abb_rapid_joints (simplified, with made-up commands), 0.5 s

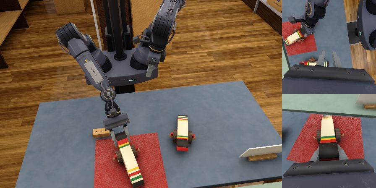R joints -15 54 2 88 -102 16 89, 661 -20 847, 68 19 -71, 27 -96 0, 48. L joints -4 25 17 71 -12 90 -84, 485 133 1091, -5 -24 -97, -97 26 -1, 24. Torso joints 456. Base. Camera 1282 38 1717, -73 5 -69, 11 99 -5
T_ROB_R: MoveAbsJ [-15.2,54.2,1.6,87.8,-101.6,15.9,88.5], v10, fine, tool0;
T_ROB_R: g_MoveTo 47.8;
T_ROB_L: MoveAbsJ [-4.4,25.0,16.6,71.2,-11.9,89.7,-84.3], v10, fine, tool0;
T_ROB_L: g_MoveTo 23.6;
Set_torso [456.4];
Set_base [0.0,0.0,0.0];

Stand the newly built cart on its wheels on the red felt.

T_ROB_R: MoveAbsJ [-15.4,53.6,1.3,88.3,-99.9,15.9,87.0], v10, fine, tool0;
T_ROB_R: g_MoveTo 65.8;
Set_base [-0.1,-0.1,0.0];
